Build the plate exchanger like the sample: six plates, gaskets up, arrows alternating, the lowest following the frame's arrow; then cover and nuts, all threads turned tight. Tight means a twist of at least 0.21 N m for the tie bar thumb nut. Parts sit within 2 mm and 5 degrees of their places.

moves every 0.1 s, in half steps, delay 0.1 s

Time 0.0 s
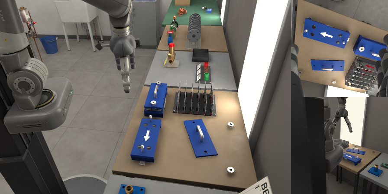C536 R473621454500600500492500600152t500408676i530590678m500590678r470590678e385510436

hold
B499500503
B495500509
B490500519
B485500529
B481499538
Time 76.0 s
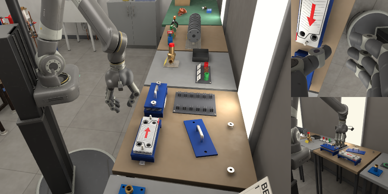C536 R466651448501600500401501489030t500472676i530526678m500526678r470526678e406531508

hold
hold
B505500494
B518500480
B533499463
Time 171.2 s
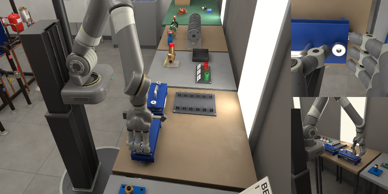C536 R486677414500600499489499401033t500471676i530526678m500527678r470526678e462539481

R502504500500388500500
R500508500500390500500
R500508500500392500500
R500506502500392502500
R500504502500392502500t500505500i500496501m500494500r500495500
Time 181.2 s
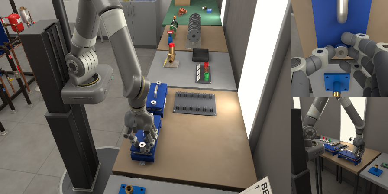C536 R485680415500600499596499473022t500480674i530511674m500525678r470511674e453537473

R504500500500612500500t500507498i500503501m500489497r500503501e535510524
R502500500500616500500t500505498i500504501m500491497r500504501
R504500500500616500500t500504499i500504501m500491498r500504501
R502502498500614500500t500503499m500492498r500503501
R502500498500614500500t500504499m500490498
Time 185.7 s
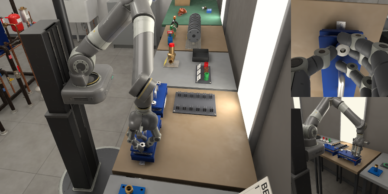C536 R488680416496600502405495530020t500484673i530504673m500526678r470503673e488558498

R487506492500556500500t500518492i500501501m500484496r500501501
R485506494500518500500m500485496
Rt500517493r500502501
Rt500516493i500501500m500485496
Rt500510496m500491498r500501500
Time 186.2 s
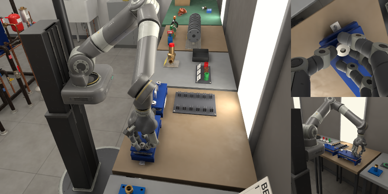C536 R488680415497600503427495569020t500484673i530505674m500527678r470504674e494565500

R484504496t500502499i500499500m500498500r500499500
R484502496t500499500i500501500m500501500r500501500
R486500496t500498500i500503500m500503500r500502500
R488498497t500498500i500504500m500504500r500504500
R492496499t500496500i500510502m500506500r500510502
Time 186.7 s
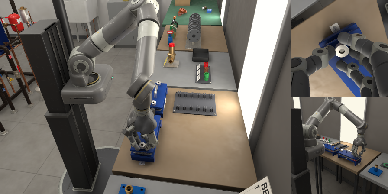C536 R487680414496600503428496569027t500479674i530507673m500529678r470506674e494564499

R496488502t500489500i500519503m500508500r500520503
R500476504500500500500t500487500i500518503m500504499r500519503
R501460508500494500500t500491501i500513503m500499500r500514502
R500438520500482498500t500497501i500507502m500495500r500507501
R494424532500470498500r500504501
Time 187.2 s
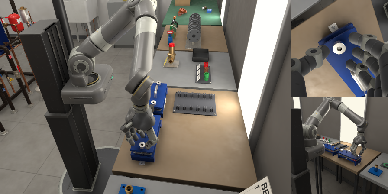C536 R486674415496600503427496568045t500467675i530526677m500535678r470526677e491561502

R492416545498458498500i500502500
R492416553498450498500
R491422555500448498500e407442555
R492432549500452498500e433470556
R498452536500464498500e458486545
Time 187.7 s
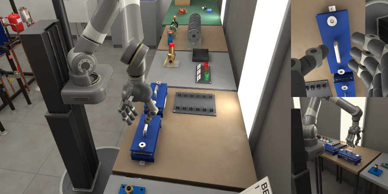C536 R484652427499600500406499533040t500467676i530530678m500531678r470530678e469543516

R499472524500478500500
R499488510
hold
hold
R500500500500498500500
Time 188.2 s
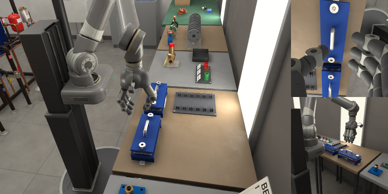C536 R483644433500600499401500516040t500467676i530530678m500531678r470530678e462541524

hold
hold
hold
hold
hold
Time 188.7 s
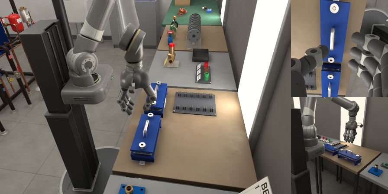C536 R484644433500600499401500515040t500467676i530530678m500531678r470530678e461541524

hold
hold
hold
hold
hold
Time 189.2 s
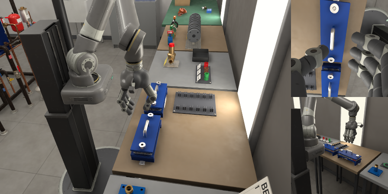C536 R483644433500600499401500515040t500467676i530530678m500531678r470530678e461541524

done
